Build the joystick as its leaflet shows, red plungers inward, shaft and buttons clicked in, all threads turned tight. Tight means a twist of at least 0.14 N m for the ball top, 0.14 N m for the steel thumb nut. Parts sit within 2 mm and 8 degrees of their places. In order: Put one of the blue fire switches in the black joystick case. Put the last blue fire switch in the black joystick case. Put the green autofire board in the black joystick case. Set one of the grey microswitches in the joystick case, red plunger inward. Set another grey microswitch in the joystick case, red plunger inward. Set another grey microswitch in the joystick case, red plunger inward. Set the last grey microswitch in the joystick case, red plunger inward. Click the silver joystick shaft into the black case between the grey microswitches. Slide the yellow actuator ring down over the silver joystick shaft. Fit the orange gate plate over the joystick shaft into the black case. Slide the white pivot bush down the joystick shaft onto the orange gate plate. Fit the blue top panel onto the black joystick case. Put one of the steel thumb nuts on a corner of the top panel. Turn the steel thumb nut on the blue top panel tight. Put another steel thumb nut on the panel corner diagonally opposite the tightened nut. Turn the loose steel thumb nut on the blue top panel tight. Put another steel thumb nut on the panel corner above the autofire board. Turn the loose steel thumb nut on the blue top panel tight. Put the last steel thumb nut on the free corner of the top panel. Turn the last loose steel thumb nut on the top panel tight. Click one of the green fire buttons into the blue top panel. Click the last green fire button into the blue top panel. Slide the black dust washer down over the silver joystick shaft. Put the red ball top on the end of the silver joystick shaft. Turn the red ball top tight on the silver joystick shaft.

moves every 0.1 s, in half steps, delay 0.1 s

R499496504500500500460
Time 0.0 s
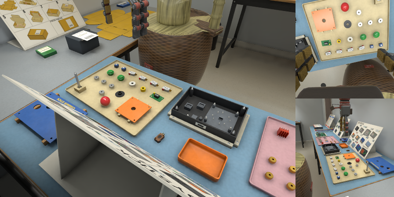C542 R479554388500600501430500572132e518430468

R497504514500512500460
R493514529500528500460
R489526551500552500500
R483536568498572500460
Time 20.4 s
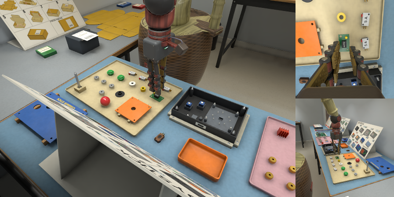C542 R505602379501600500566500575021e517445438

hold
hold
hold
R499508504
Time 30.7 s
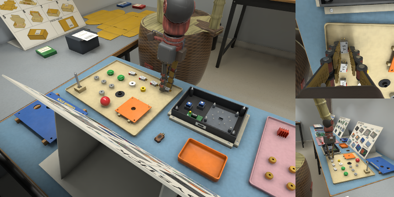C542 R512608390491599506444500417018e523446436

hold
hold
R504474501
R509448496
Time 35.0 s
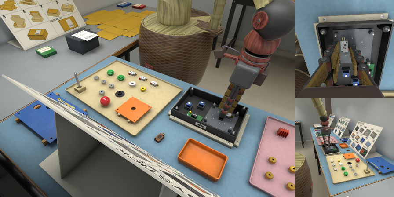C542 R557603355491599505444499417022e545456419

R442438550500506500505
R417454568500508500500
R407472576500510500500
R402490579502510500500
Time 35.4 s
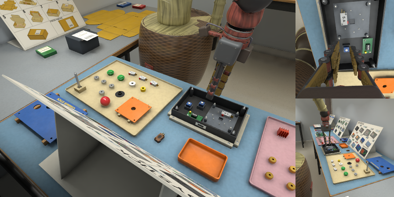C542 R545593365492600505441499420023e538446430

R402496579502510500500
R400500580501510502500
R399498582501510502500
R402502581501510502500
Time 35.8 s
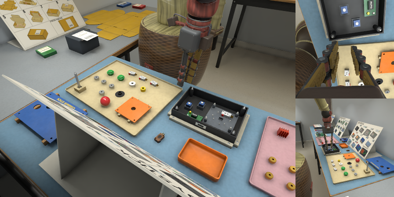C542 R525592381493600506435499424027e529441441

R405508577501510502500
R412526573501508502500
R425542562501506502500
R451552541501504502500
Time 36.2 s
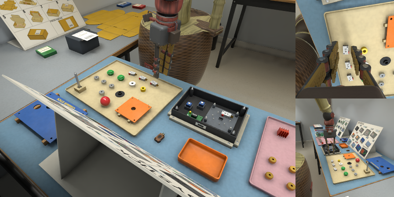C542 R506596396493600506431500428027e521439448

R474550520
R492532508501502502500
hold
hold
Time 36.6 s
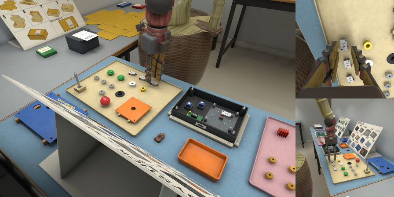C542 R501604399493599508429500429027e517443443

hold
R499510504
R500520502
R501518502
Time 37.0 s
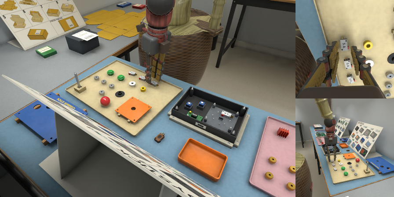C542 R501607400492599508429500429027e517444441

R502506500
hold
hold
R499498504498500500482
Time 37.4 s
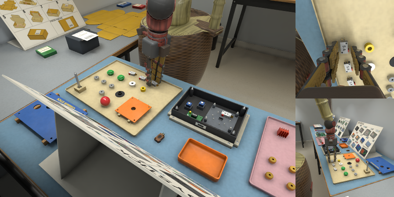C542 R501608400492599508429500429027e517445440

hold
hold
hold
hold
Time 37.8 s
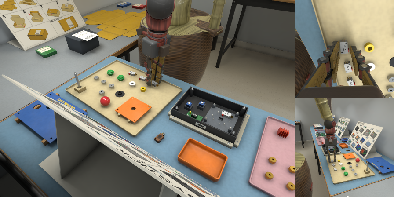C542 R501608400493599507429500429022e517445440

hold
hold
hold
hold
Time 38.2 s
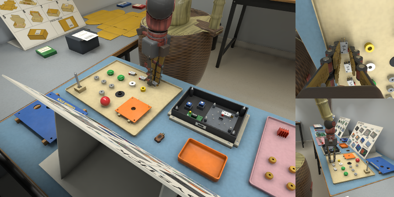C542 R501608400493599507429500429018e517445440

hold
hold
hold
R502474500500498500500
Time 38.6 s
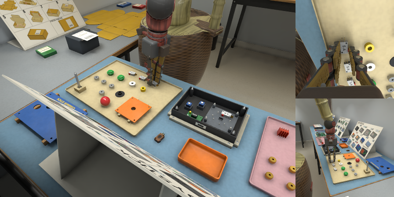C542 R501608400493599507429500429017e517445440

R507448496500492498500
R528426478500472498500
R549424459499450496500
R572442435499430496500
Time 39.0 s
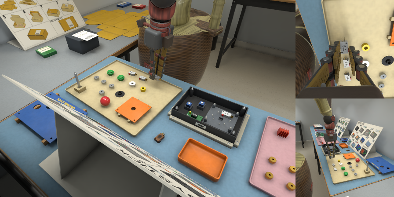C542 R506596395492600505443500418017e521439448

R583466422499416496500
R588488417499408496500
R590494417497406495500
R589496421497406497500
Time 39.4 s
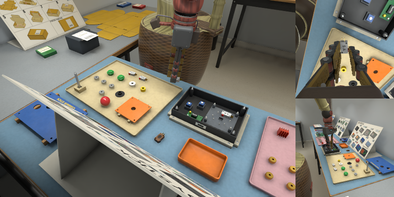C542 R521592381493600502493501400017e526439445

R589496421496406499500
R590504419496406499500
R589512421496410501500
R577526430496422501500
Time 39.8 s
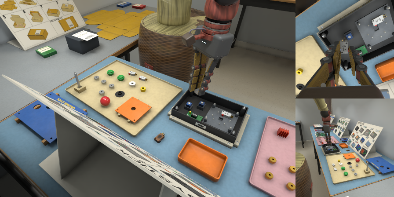C542 R539592364493600496555500417017e533442436

R560538447496438501500
R536542470498460500500
R517534488498480500500
R504524499
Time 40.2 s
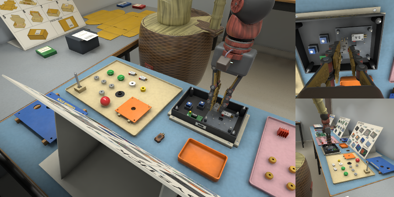C542 R550600354495600493582500443017e539449426

R502512500
R500504502
R500500502
hold
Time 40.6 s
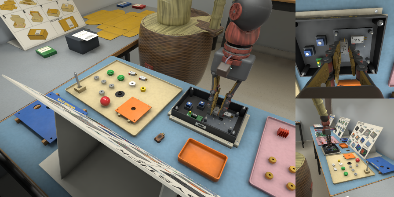C542 R550603354495600492583500444017e540451423

hold
R501498502
R501500502
R501504502
R500506502
